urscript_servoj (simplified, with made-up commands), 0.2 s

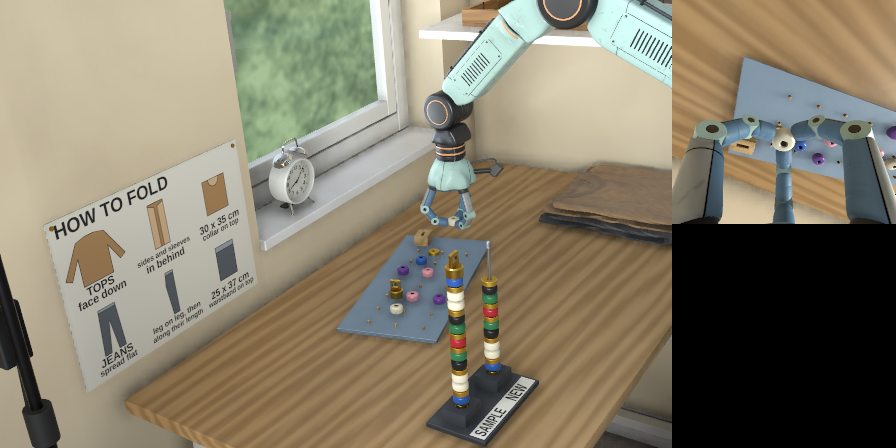R joints 5 48 81 1 43 -98, 572 -49 76, 0 0 -100, -5 100 0, 19, tips 0 -18 132, 15 8 132, -15 8 132. Torso joints 283. Base. Camera -259 1373 817, 57 -72 -40, -80 -59 -10
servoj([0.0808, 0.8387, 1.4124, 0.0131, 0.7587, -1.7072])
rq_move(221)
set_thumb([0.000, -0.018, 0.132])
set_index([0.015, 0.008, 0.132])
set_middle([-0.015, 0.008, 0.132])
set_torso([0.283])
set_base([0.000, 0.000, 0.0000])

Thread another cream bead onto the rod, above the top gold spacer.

servoj([0.0276, 0.7228, 1.5350, 0.0046, 0.7583, -1.6482])
rq_move(248)
set_thumb([0.000, -0.015, 0.130])
set_index([0.010, 0.006, 0.129])
set_middle([-0.010, 0.006, 0.129])
set_base([0.000, 0.000, -0.0001])
